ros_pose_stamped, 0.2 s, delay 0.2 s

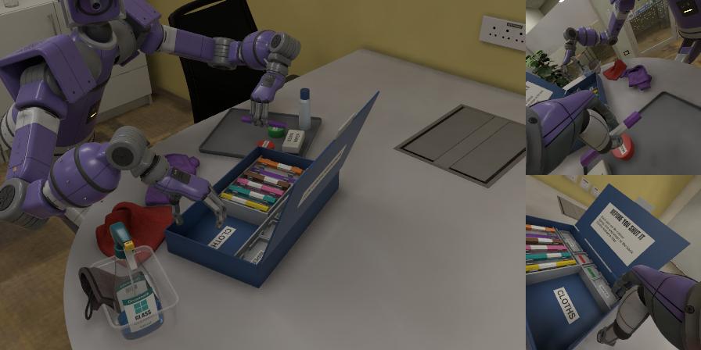R 523 -346 133, 8 1 -100, 96 26 8, 72, tips 15 3 124, 21 90 126, 4 91 125, -13 91 121. L 490 159 102, -7 -5 -100, 18 98 -6, 12, tips 16 -33 124, 21 -61 125, 4 -59 125, -12 -56 122. Base. Camera 966 -1146 847, -28 78 -56, 95 32 -4
right_pose: {position: {x: 0.5227, y: -0.3462, z: 0.1329}, orientation: {x: 0.608, y: 0.793, z: 0.029, w: 0.027}}
right_gripper: {position: 0.0721}
right_thumb: {thumb_x: 0.0151, thumb_y: 0.0033, thumb_z: 0.1244}
right_index: {index_x: 0.0214, index_y: 0.0900, index_z: 0.1258}
right_middle: {middle_x: 0.0041, middle_y: 0.0908, middle_z: 0.1254}
right_ring: {ring_x: -0.0127, ring_y: 0.0913, ring_z: 0.1215}
left_pose: {position: {x: 0.4901, y: 0.1589, z: 0.1024}, orientation: {x: -0.090, y: -0.995, z: 0.027, w: 0.032}}
left_gripper: {position: 0.0119}
left_thumb: {thumb_x: 0.0161, thumb_y: -0.0332, thumb_z: 0.1241}
left_index: {index_x: 0.0209, index_y: -0.0610, index_z: 0.1253}
left_middle: {middle_x: 0.0041, middle_y: -0.0592, middle_z: 0.1250}
left_ring: {ring_x: -0.0125, ring_y: -0.0562, ring_z: 0.1219}
base: {forward: 0.0000, left: 0.0000, turn_left: 0.000}

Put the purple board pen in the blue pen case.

right_pose: {position: {x: 0.5226, y: -0.3463, z: 0.1327}, orientation: {x: 0.608, y: 0.793, z: 0.030, w: 0.027}}
right_gripper: {position: 0.0719}
right_thumb: {thumb_x: 0.0152, thumb_y: 0.0032, thumb_z: 0.1244}
right_index: {index_x: 0.0214, index_y: 0.0897, index_z: 0.1258}
right_middle: {middle_x: 0.0042, middle_y: 0.0904, middle_z: 0.1254}
right_ring: {ring_x: -0.0127, ring_y: 0.0909, ring_z: 0.1214}
left_pose: {position: {x: 0.5271, y: 0.0821, z: 0.1038}, orientation: {x: -0.115, y: -0.992, z: 0.043, w: 0.031}}
left_gripper: {position: 0.0000}
left_thumb: {thumb_x: 0.0152, thumb_y: -0.0473, thumb_z: 0.1192}
left_index: {index_x: 0.0201, index_y: -0.0522, index_z: 0.1223}
left_middle: {middle_x: 0.0046, middle_y: -0.0566, middle_z: 0.1239}
left_ring: {ring_x: -0.0121, ring_y: -0.0536, ring_z: 0.1210}
base: {forward: 0.0001, left: -0.0001, turn_left: 0.000}
